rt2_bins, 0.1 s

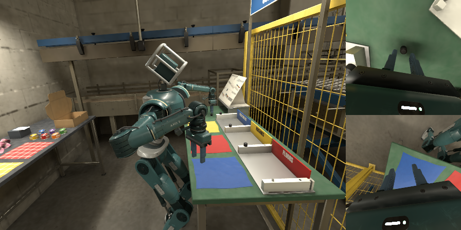R 299 -373 156, -1 0 -100, -75 66 1, 46. L 255 671 41, -1 0 -100, -28 96 0, 34. Base. Camera 419 -1027 559, -30 90 -30, 95 30 -7

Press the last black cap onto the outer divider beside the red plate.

0 128 128 128 128 128 128 149 128 128 124 128 128 128 176 128 128 128
